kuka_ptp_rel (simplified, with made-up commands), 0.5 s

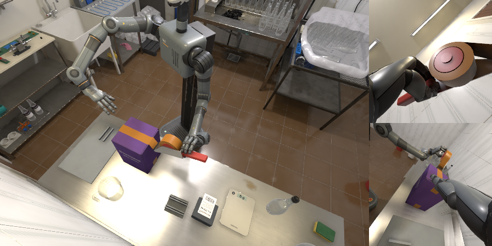R joints 101 35 -126 56 3 66 75, 619 -1 340, -3 9 -100, -28 95 10, 27, tips 58 103 74, 33 140 100, 6 153 102, -22 144 97. L joints -13 0 34 103 -16 44 17, 439 538 381, 90 42 11, 1 22 -97, 16, tips 14 -24 124, 24 -56 124, 6 -58 124, -14 -59 121. Torso joints 819. Base. Camera 706 819 1195, -38 -42 -83, -79 62 4

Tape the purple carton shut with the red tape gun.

R: PTP_REL {A1 0.02, A2 -0.01, A3 0.00, A4 -0.04, A5 0.01, A6 0.05, A7 0.02}
R: GRIP(26.7)
L: PTP_REL {A1 1.02, A2 -2.78, A3 -3.02, A4 -5.86, A5 16.92, A6 3.43, A7 -3.12}
L: GRIP(0.4)
L: SET_thumb({thumb_x 1.0, thumb_y 0.2, thumb_z 0.1})
